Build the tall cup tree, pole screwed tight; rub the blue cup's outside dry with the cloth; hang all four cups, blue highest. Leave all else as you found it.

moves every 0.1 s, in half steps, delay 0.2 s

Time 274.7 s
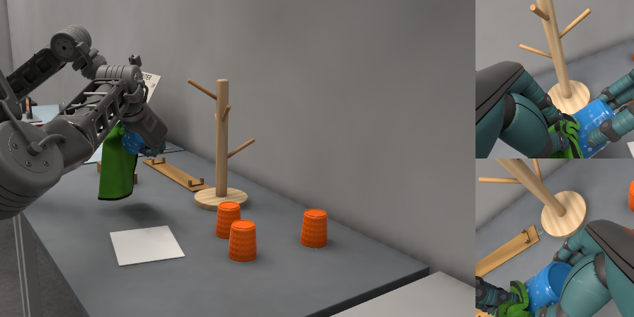C516 R444565527454548575586544525045t515517625i521577626m504577626r487568622e428545395 L437559538518594471415500448003t516468624i522450626m504451625r488453622e330557562

R494498498549452426500
R496498500549452426500
R500496500549454426500
R498496498549454426500e575436523
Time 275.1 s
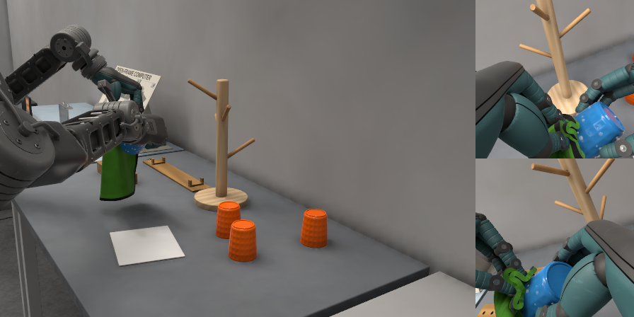C516 R443565526454548575579484559045t515517625i521576626m504576626r487568622e434535388 L437559538518594471415500448003t516468624i522450626m504451625r488453622e330557562

R496498496547452426500
R492500498547450426500
R494500500547452428500
R496500500547452428500 L500500500
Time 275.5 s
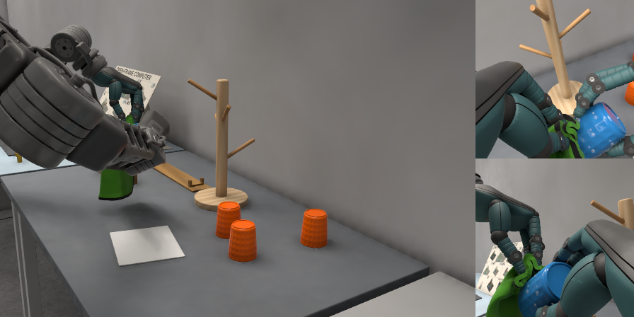C516 R444565526455548576534431564045t515517625i521576626m504576626r487568622e446526394 L437560538518594471415500448003t516468624i522450626m504451625r488453622e330557562

R496502500547452428500
R498500500547452426500
R498500500547452426500 Lm501515492
R500500500547452426500
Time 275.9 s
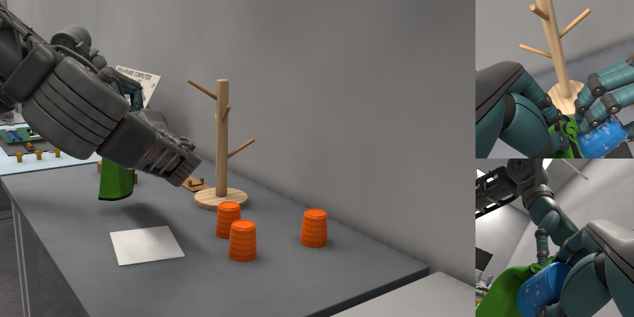C516 R443565526454547576473412539045t515517625i521576626m504576626r487568622e451527405 L437559538518594471415500448003t516468624i522450626m504451626r488453622e330557562

R502502500545452425500
R502500502545452425500 L500502500
R504500502545454427500
R504500502547454428500
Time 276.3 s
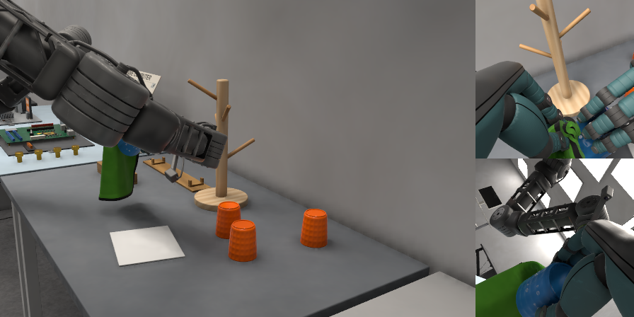C516 R444566525454547575424435495045t515517625i521576626m504576626r487568622e455525417 L437560538518594471415500448003t516468624i522450626m504451626r488453622e330557562

R502500500547452426500
R502500502545452425500
R502500502545454425500e520462509 L502502500
R504500502545454425500
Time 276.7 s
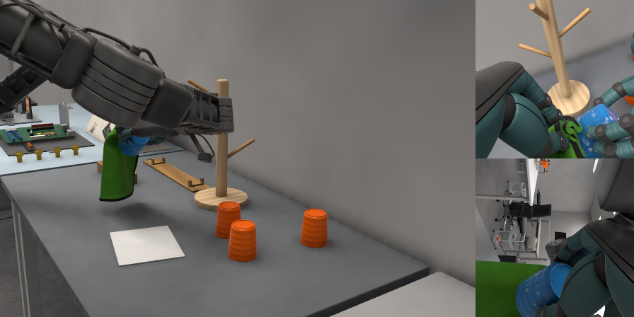C516 R444566526454546575412488453045t516517625i521576626m504576626r487568622e459520423 L437560538518594471415500448003t516468624i522450626m504451626r488453622e330557562

R504498500545454425500 L500502498
R502498502545454425500
R502498502547454426500
R502498502547452426500
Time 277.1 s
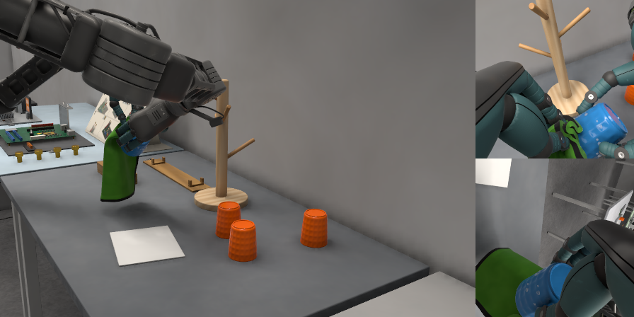C516 R444566526454547575442548434045t516517625i521576626m504576626r487568622e462513422 L437560537518594471415500448003t516468624i522450626m504451626r488453622e330557562

R502498502545454425500 L500502500
R502498502545454425500
R502498502545454425500
R500496502547454426500
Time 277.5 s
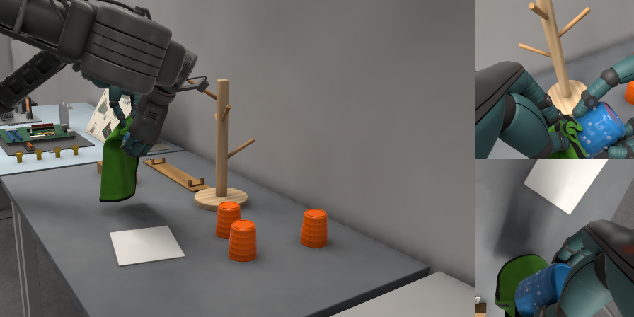C516 R445565526454547575499585447045t516517625i521576626m504576626r487568622e463509415 L437560538518594471415500448003t516468624i522450626m504451626r488453622e330557562

R500496502545456427500e494488456
R498496502538462439500 L502502498
R498496502530470453500 L502502498
R498496502517484475500
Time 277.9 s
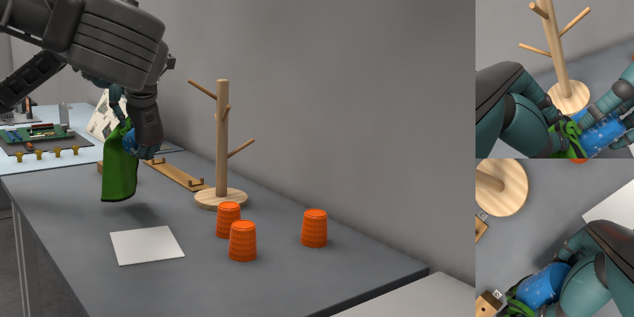C516 R445565526454548575554582481044t516517625i521577626m504576626r487568622e461507407 L437560538518594471415500448003t516468624i522450626m504451626r488453622e330558562

L500502498
R502500504502500500500 L500500498
hold
R500500502
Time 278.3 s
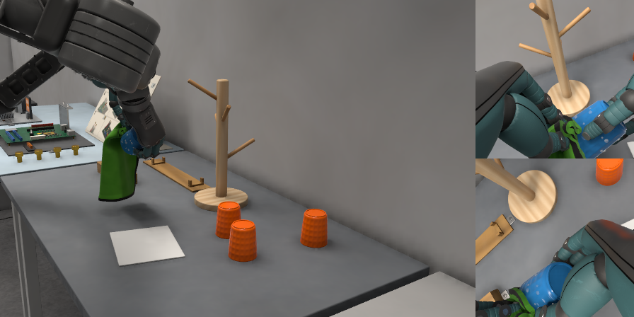C516 R444565526454548575565576492045t515517625i521577626m504577626r487568622e461507404 L437560538518594471415500448003t516468624i522450626m504451626r488453622e330558562

hold
hold
hold
L500502500
R500500502496506510500
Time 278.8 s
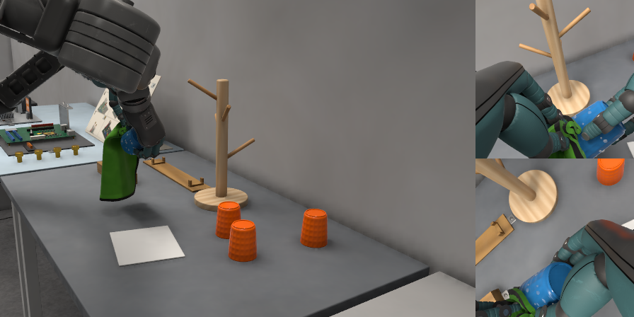C516 R444565526454547575564576492045t515517625i521577626m504577626r487568622e461507404 L437560538518594471415500448003t516468624i522450626m504451626r488453622e330558562

R500502506487518528500
R500504508474532545500
R498506510464542563500
R496506508455546575500
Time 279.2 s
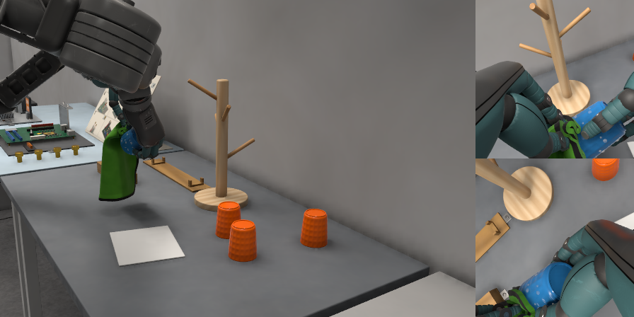C516 R444565527454547576554582483045t515517625i521577626m504577626r487568622e461508408 L437560538518594471415500448003t516468624i522450626m504451626r488453622e330557562

R496506506451548580500
R496506508456544571500
R491508516470532549500
R487510520479522535500 L500500498
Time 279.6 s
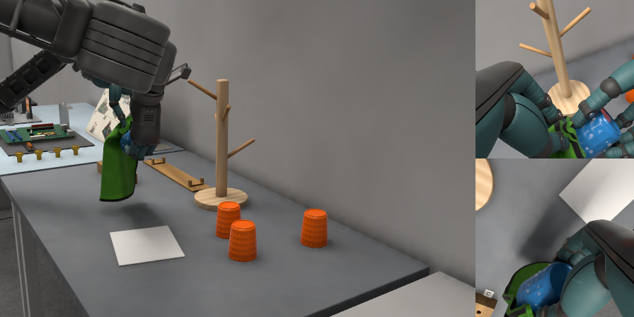C516 R444566528454547576500585447044t514517625i521577626m504577626r487568622e463510418 L437560538518594471415500448003t516468624i522449626m504451626r488453622e330558562

R485512518477524539500
R490508512470528547500
R498502498470530549500 L502500498
R504496488468532551500
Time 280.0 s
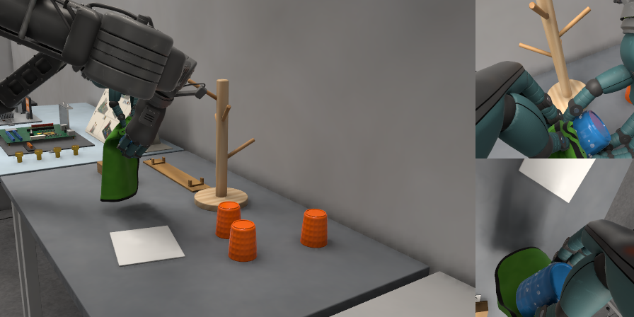C516 R441568531454547576466569437045t516517625i521577626m504576626r487568622e462514425 L437560538518594471415500448003t516468624i522450626m504451626r488453622e330558562

R504496486464536557500
R500498496466534555500 L500502500
R492506510477524541500
R487512518485516528500
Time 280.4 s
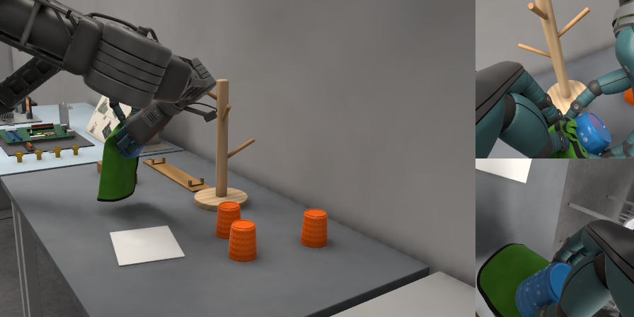C516 R442568530455548575431534437045t516517625i521577626m504576626r487568622e460518427 L437560537518594471415500448003t516468624i522450626m504451626r488453622e330558562

R485512522485516524500
R487508516481520529500e493512516
R496500502477524537500 L500502500
R504494490477524539500
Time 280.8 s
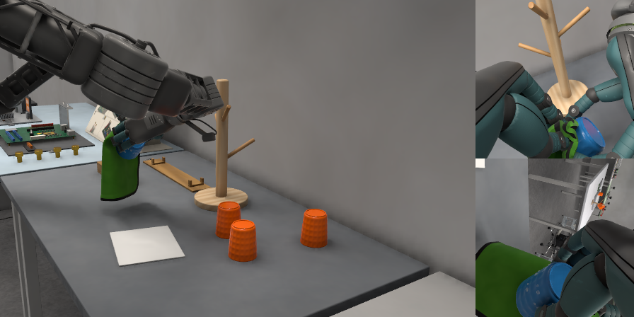C516 R440570533454547575418510444045t516517625i521577626m504576626r488568622e459521430 L437560537518594471415500448003t516468624i522450626m504451626r488453622e330558562

R511490480481520531500
R515486476485516524500
R519482475487514522500t501528493i499481496r500493498
R517484479483520531500
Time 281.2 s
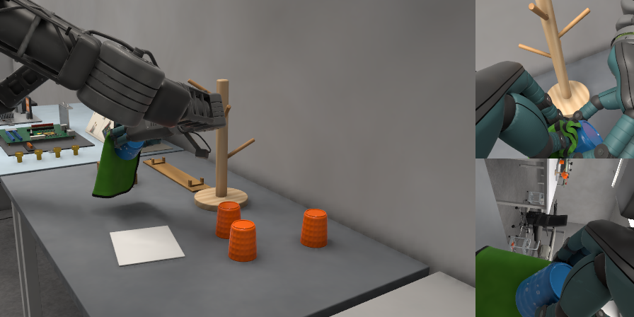C516 R440569531454548575411481457045t516517625i521577626m504576626r488573623e458523427 L438560537518594471415501448003t516467624i522449626m504451626r488453622e330557562

R508490488470532551500
R500496496458542569500
R496496500453548576500
R498496500453550576500r500497499
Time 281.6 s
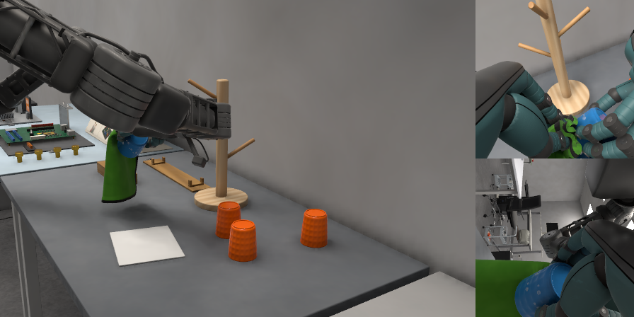C516 R443567527454548575415451479045t516517625i522576626m504576626r488566621e456526421 L437560537518594471415500448003t516468624i522449626m504451626r488453622e330557562

R500496500455550577500 Lt505455475
R504494504453550578500m500489497r499496499
R500494504453550578500r500499500
R502494504453550578500e480496435 Li495530484
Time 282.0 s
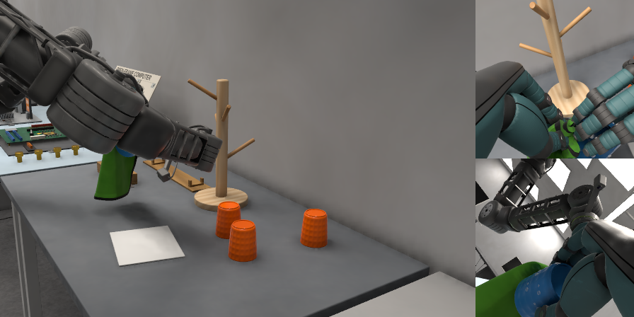C516 R442566527453548575454415526045t516516625i522576626m504576626r488565621e451530409 L438560538518594471415501448003t516467624i522449626m504451626r488453622e330557562

R504494504453550576500
R500496508457548575500
R498496512462542565500 Lt505454475m501516491
R493500516470534553500 L498502494
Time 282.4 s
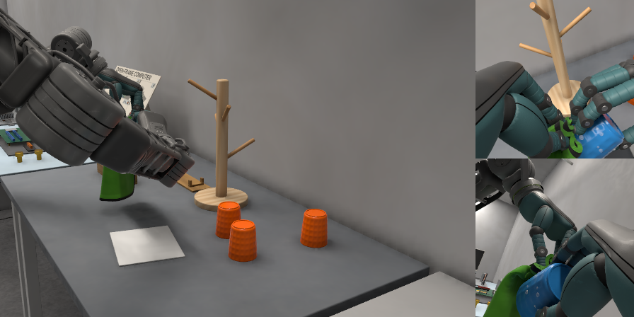C516 R442566527453547574516422560044t514515625i522574625m504574626r488565621e447529397 L438560538518594472415501447003t516467624i522449626m504451626r488453622e330558562

R489504524477524537500 L500500494
R487506528479524535500
R491500524470532549500 L500500494
R496498514462542567500 L500500494
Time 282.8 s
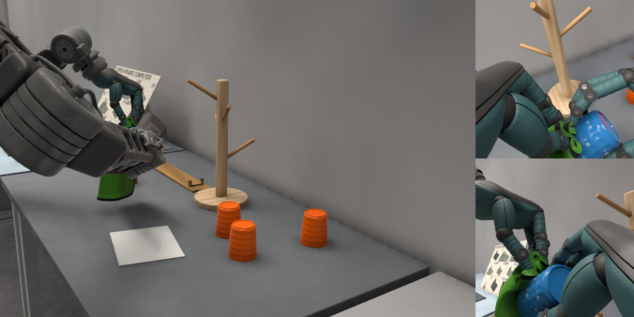C516 R441567530453547575554448566044t512514625i521572625m503573625r488565621e442532394 L437560538518594472415500447003t516468625i522449626m504451626r488453622e330558562

R502494502455546573500e418566497
R508492496460544569500 L500502498
R514488490466536555500
R514490490472530545500
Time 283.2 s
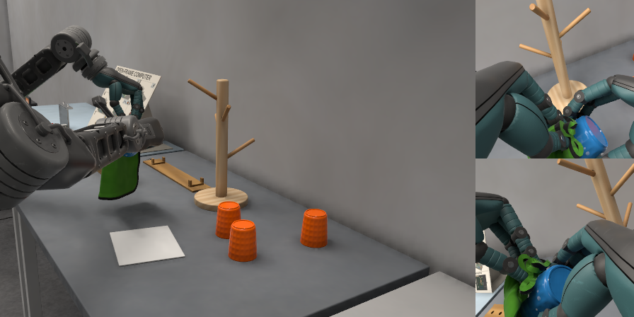C516 R440567531453546575584498554045t511514624i521573625m503574625r488565621e428543393 L437560538518594471415500448003t516468625i522449626m504451626r488453622e330557562

R506494500475528543500
R498502514477526539500 L500502500
R491504526483518527500
R491504526487514522500
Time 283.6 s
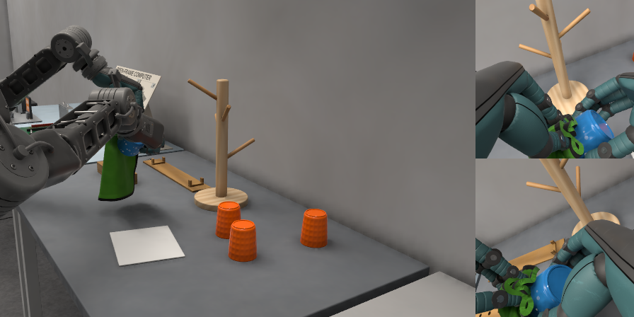C516 R442567530453546576587537531045t511514624i521573625m503574625r488565621e424549398 L437560538518594471415500448003t516468625i522449626m504451626r488453622e330557562

R496502514483518527500e503514542
R502496502481520531500
R510490490483518527500 L500502498
R517486483487514522500
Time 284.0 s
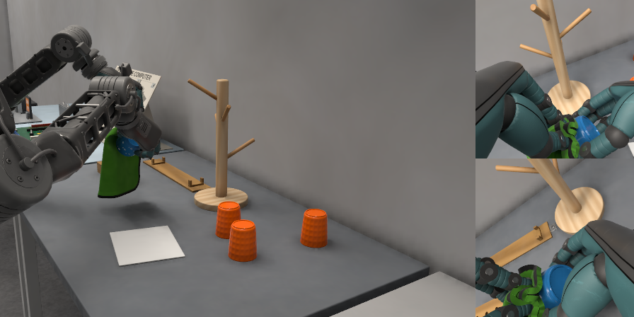C516 R440568533454546576581557515044t511515624i521574625m503575625r488566621e424552406 L437560538518594472415500448003t516468625i522449626m504451626r488453622e330557562

R519484479487514522500 L498502498
R517488481483520529500
R512492492470532551500
R506498500462538565500
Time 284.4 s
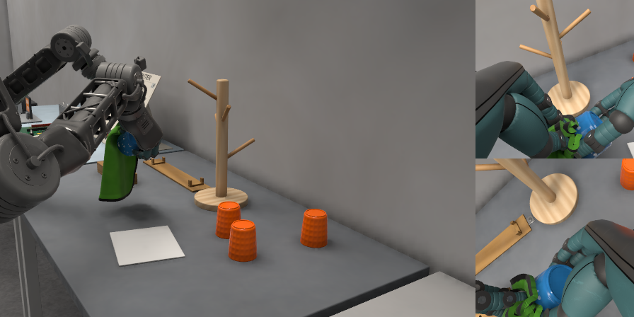C516 R443566529454546576570571499045t511515624i521574625m503575625r488566621e425552408 L437559538518594471415500448002t516468625i522449626m504451626r488453622e330557562

R504498504464536561500e517504575
R504498504472528545500
R504498502485516524500
hold
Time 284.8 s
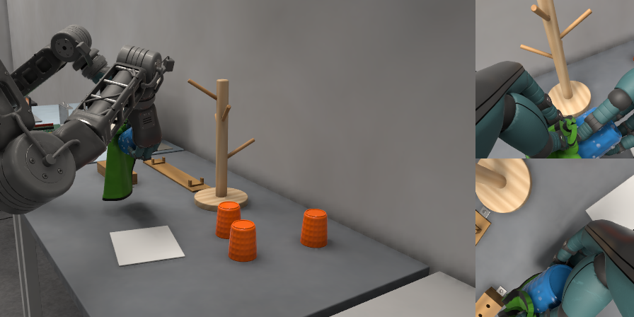C516 R443566528454546576533588466044t509515624i521574625m503575626r488566621e427553421 L437559538518594472415501447003t516467625i522449626m504451626r488453622e330557562

R504498506
hold
hold
hold
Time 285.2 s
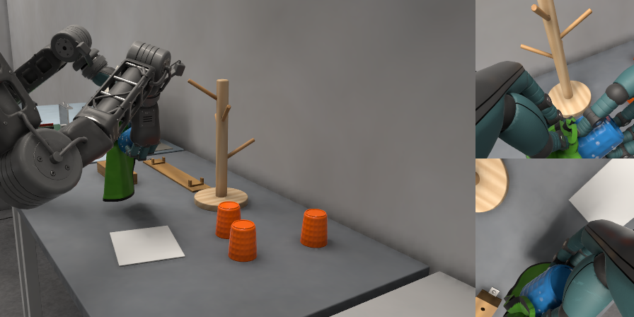C516 R443566527454547575526588461044t508515624i521574625m503575626r488567621e428553422 L437559538518594472415501447003t516467625i522449626m504451626r488453622e330557562

hold
hold
hold
hold
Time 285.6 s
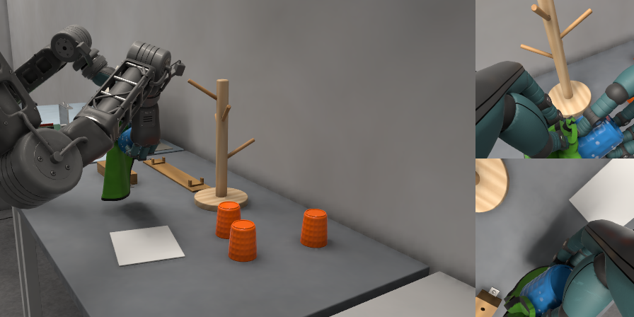C516 R443566527454547575526588461044t508515624i521574625m503575626r488567621e428553422 L437559538518594472415501447003t516467625i522449626m504451626r488453622e330557562

hold
hold
hold
hold
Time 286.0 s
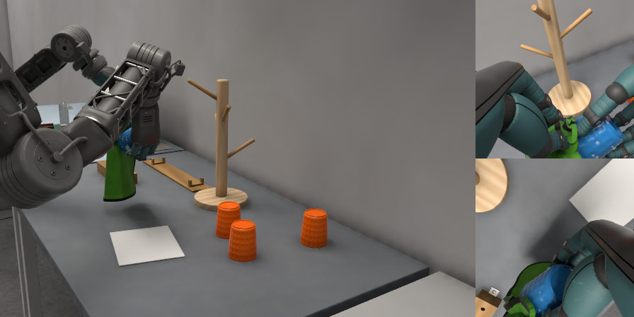C516 R443566527454547575526588461044t508515624i521574625m503575626r488567621e428553422 L437559538518594472415501447003t516467625i522449626m504451626r488453622e330557562

hold
hold
hold
hold
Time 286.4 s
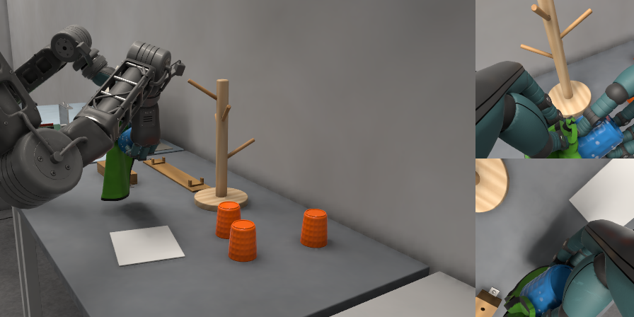C516 R443566527454547575526588461044t508515624i521574625m503575626r488567621e428553422 L437559538518594472415501447003t516467625i522449626m504451626r488453622e330557562

hold
hold
hold
hold
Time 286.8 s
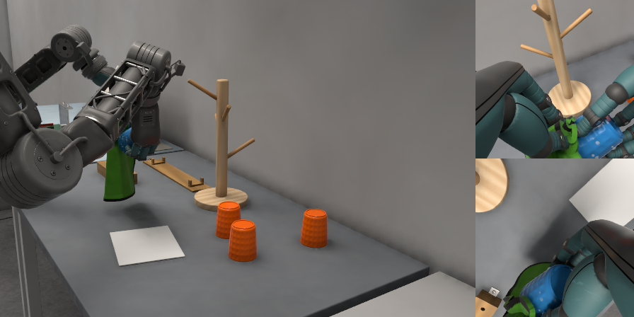C516 R443566527454547575526588461044t508515624i521574625m503575626r488567621e428553422 L437559538518594472415501447003t516467625i522449626m504451626r488453622e330557562

hold
hold
hold
hold
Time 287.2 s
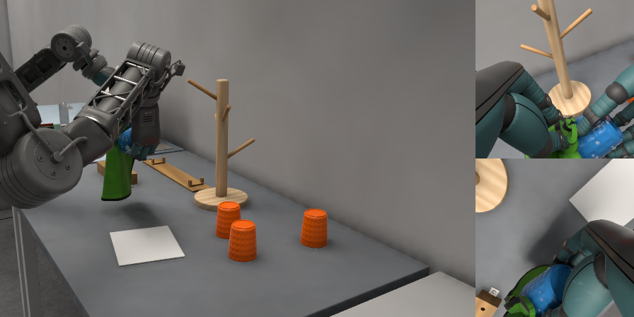C516 R443566527454547575526588461044t508515624i521574625m503575626r488567621e428553422 L437559538518594472415501447003t516467625i522449626m504451626r488453622e330557562

hold
L496494502
R504498504502500498500 L490488510
R508494500508494488500 L483478523
